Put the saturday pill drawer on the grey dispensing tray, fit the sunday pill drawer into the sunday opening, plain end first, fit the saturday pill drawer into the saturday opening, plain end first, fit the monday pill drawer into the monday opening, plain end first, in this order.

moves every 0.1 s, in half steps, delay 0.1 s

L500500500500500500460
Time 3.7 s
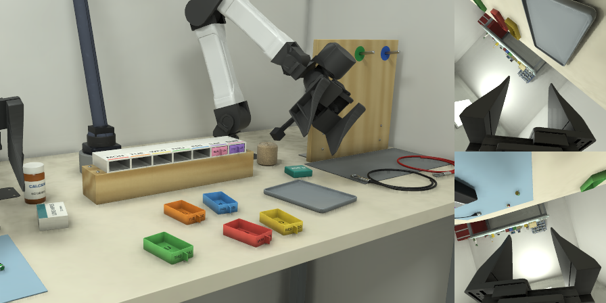C514 R422550415560541431578492563075 L547553500506536407585547523075

L496494500504500502460
L488484502512500506460
L470480507529502517482
L450478514547502530500
L431474521564502542500
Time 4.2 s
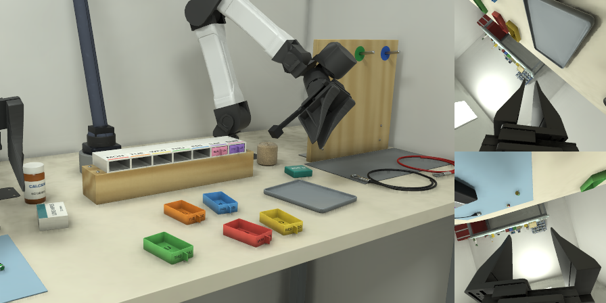C514 R422550415560541431578492563075 L546552500504540408583550525019

L411480531580500551500
L396494546594498555500
L386506556606498552500
L386516566614500544500
L389520572617502532500
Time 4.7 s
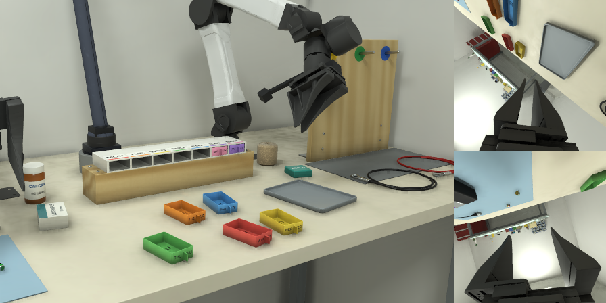C514 R422550415560541431578492563075 L533546500488570430574553541019

L397518574619504518500
L405518576616508504500
L413516573614510492500
L422514569605512482500
L438510562593512477500
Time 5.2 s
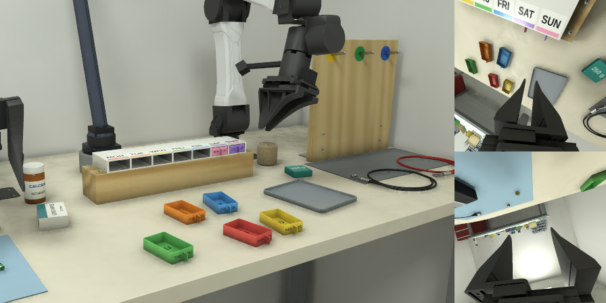C514 R422550415560541431578492563075 L517548506479594474576533556019

L456506554575510475500
L475502541555506476500
hold
L501496518
hold
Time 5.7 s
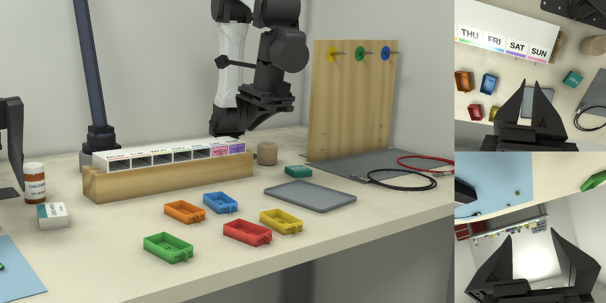C514 R422550415560541431578492563075 L509550513488599511582504557019

L504496504508498494500
hold
hold
L500500498
L494522502502504504500
L488546506502508508500
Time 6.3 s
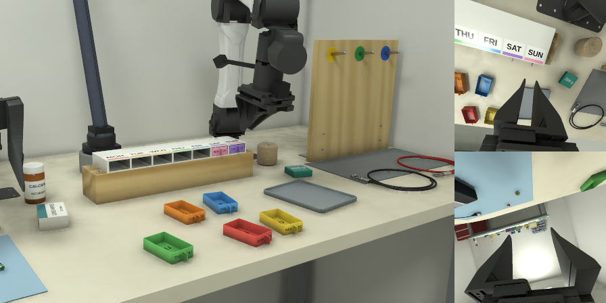C514 R422550415560541431578492563075 L510550513490599513582501558019

L486568513504512512500
L485582517506514512500
L485576517500514510500
L484562511494512508500
L482544509492508504500
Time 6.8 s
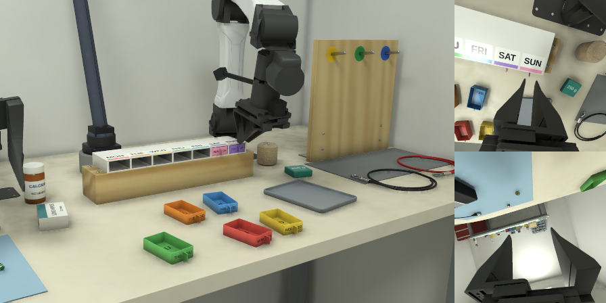C514 R422550415560541431578492563075 L508559517486598517584502555019

L478528509492502502500
hold
hold
hold
hold
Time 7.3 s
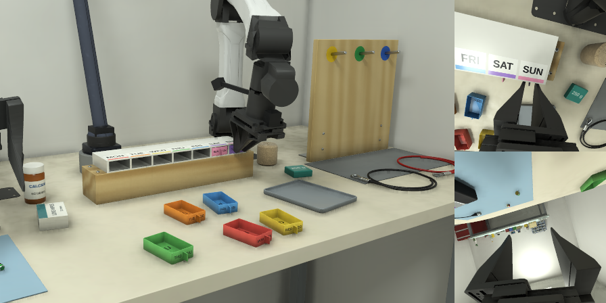C514 R422550415560541431578492563075 L506563519486598516585503553019

L490502500496498502482
hold
hold
hold
hold
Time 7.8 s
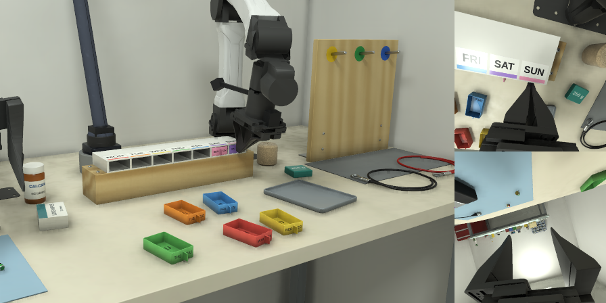C514 R422550415560541431578492563075 L506563518486598515584504553001

hold
L514498487502502500500
L535498469504504498500
L558496438
L579496407
L598496392
L610496394502504498500
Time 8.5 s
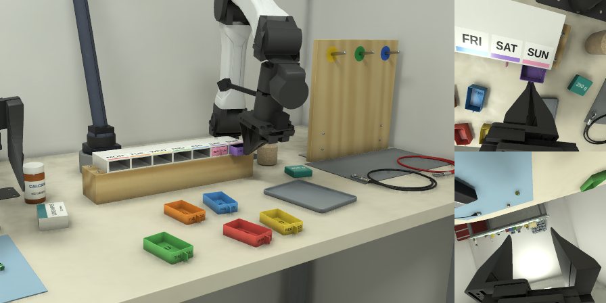C514 R422550415560541431578492563075 L512563511486598516585503553001

L625498407
L639502421506504500500
L648514435
L646524445
L625530459508506502500
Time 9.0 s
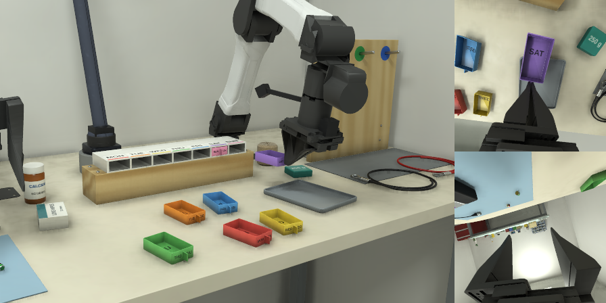C514 R422550415560541431578492563075 L533563492488598513584503554001

L597530472
L560522490
hold
hold
hold
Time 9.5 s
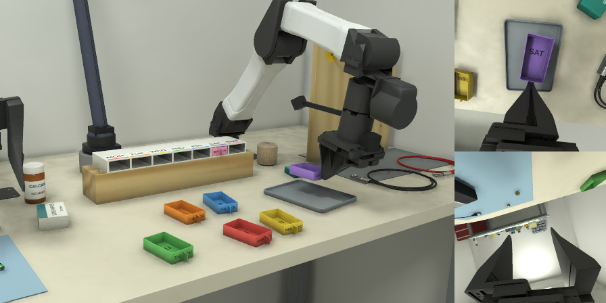C514 R422550415560541431578492563075 L547568486488598514585503553001

hold
L506504508
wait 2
L502536506506498502500
L498566506508494504500
L494586506508492506500
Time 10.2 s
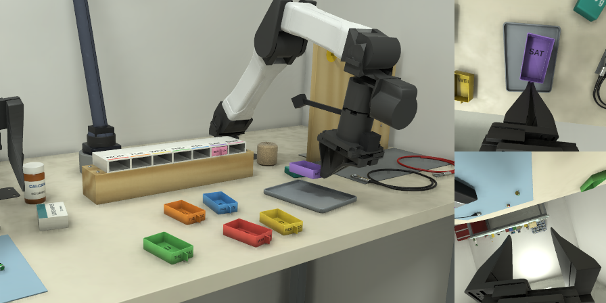C514 R422550415560541431578492563075 L547567487487598515585503553001

L494598506
L496590502506492506500
L500570498
L502548494
hold
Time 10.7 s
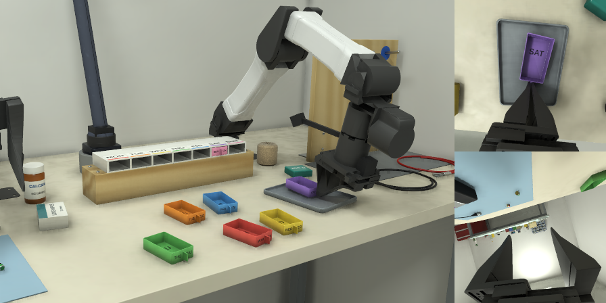C514 R422550415560541431578492563075 L546578488484597519584503554001

hold
L502530496498496500517
hold
hold
hold
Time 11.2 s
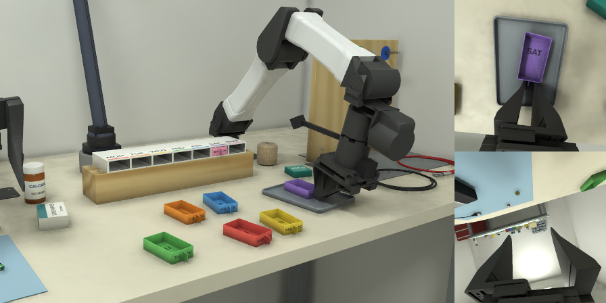C514 R422550415560541431578492563075 L546578488485597519584503554018

L506504490494496498500
L511460480486496495500
L499422484484496495500
L472390499484498495500
L439364516482500495500
L403352540
L370364565492500502500
L347392580
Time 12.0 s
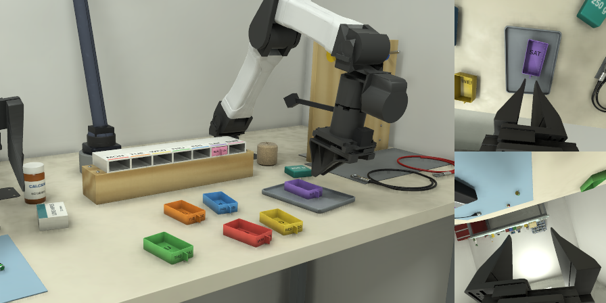C514 R422550415560541431578492563075 L542563489489599510584504554018

L339426584508498512500
L337454586514496511500
L339478580514496511500
L342502568514494511500
L358516557512494510500
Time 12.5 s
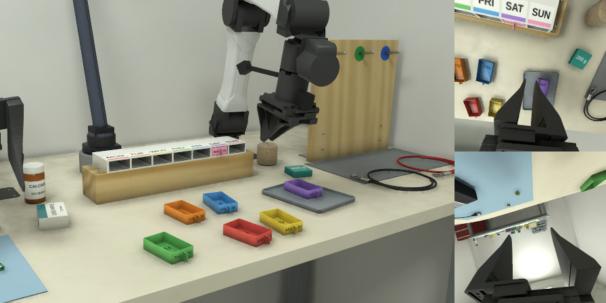C514 R422550415560541431578492563075 L514552503485598515586505550018

L384522544510492508500
L415520527506490506500
L446512510
hold
L482500495
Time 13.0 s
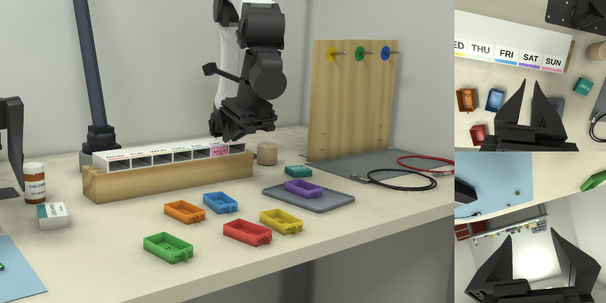C514 R422550415560541431578492563075 L500555509482596523585504552018

hold
hold
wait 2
L490514500
L488530502494500502500
L484542509
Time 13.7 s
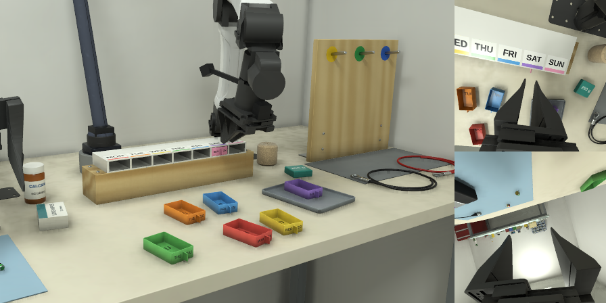C514 R422550415560541431578492563075 L499556509482596522584504554018

L480546513
L478536513
L478522509
L482512505
hold
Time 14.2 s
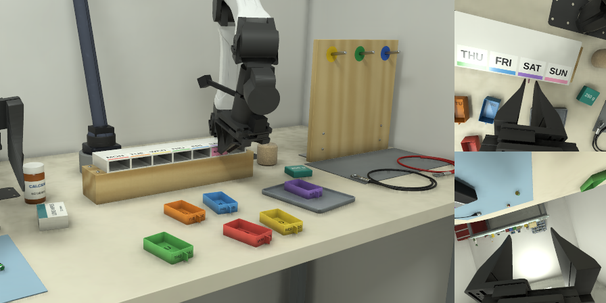C514 R422550415560541431578492563075 L498562512482596523585503553018

L488502498492498502500
hold
L490498498496498502482
L490498498
L490498498496500502500
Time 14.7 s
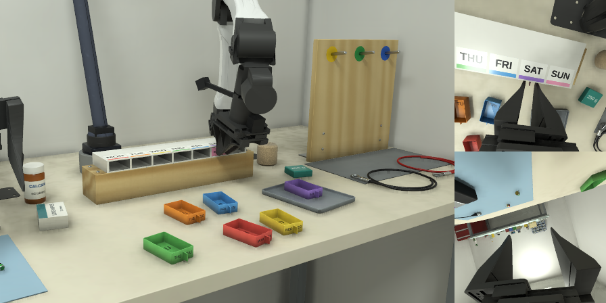C514 R422550415560541431578492563075 L497563512482596521584505553006

hold
hold
L492498500
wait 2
L511494486500502500500
L533492469504504498500
L554492442
L573494415
L588496403
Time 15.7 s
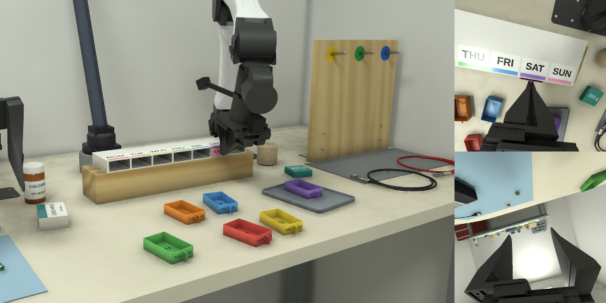C514 R422550415560541431578492563075 L499563509482596522585504553001

L597496410504504500500
L604498450508510502500
L604500498514514505500
L577500539512518504500
L542498560508518504500
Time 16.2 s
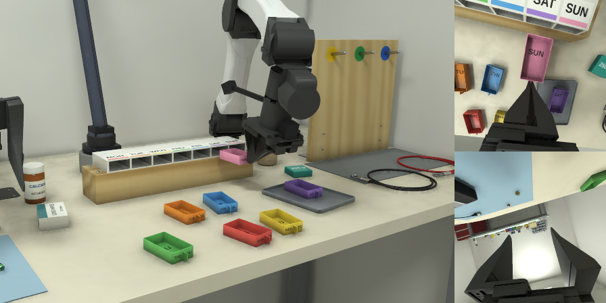C514 R422550415560541431578492563075 L515563494482596520585505553001

L516496555
hold
hold
L502490508494506496500
hold
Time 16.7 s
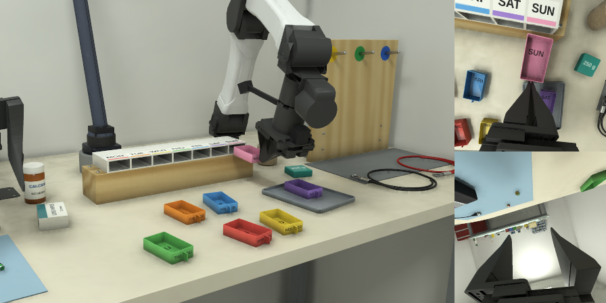C514 R422550415560541431578492563075 L518564502481595526588504548001

hold
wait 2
L494492512502496502500
L483488525506492508500
L477488529510492510500
L471488529510492512500
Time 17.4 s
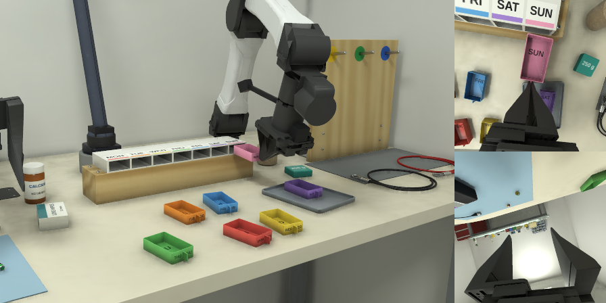C514 R422550415560541431578492563075 L518563502481595525588505548001

L469492519504494508500
L472498507498496504500
L476498509496494504500
L479498515496490504500
L481496521498488504500
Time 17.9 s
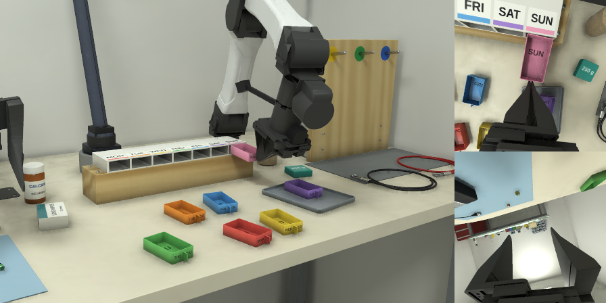C514 R422550415560541431578492563075 L516564504479594527587505550001

L485494521
L488494512496490500500
hold
hold
hold
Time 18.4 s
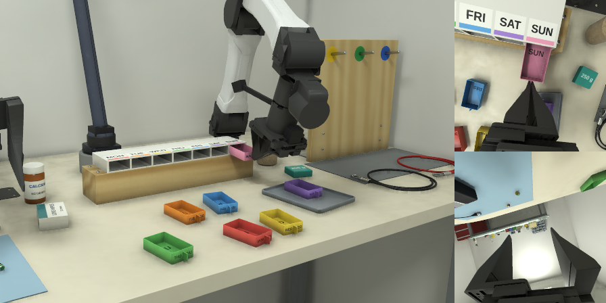C514 R422550415560541431578492563075 L514564507478594526585506552001

L492496502498494502500
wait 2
L494494508494496494500
L493494518490498488500
L481494535487498486500
L470494551487498486500
L456496560490498492500
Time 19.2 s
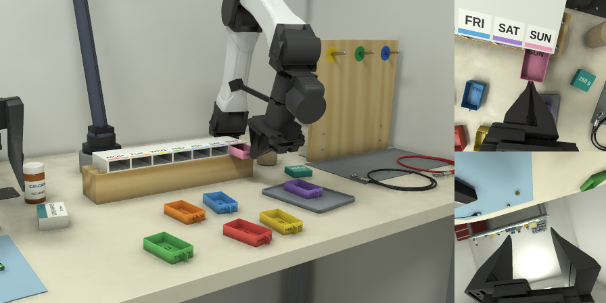C514 R422550415560541431578492563075 L512563510480595523584505553001

L446498560492498496500
L452500554
L459502542496496500500
L471502527
hold
